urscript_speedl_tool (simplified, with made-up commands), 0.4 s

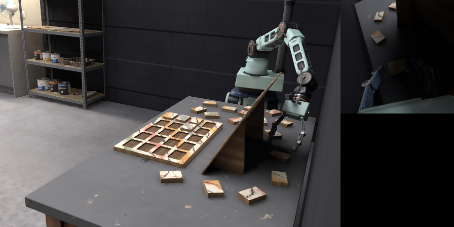R 470 536 1222, -40 79 -47, -77 -2 63, 89. Base. Camera 599, 1 33 94, 100 -4 0

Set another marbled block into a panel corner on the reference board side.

speedl(in_tool([0.007, -0.001, 0.016, 0.00, 0.00, 0.00]), a=5)
rq_move(90)
set_base([0.000, 0.000, 0.000])
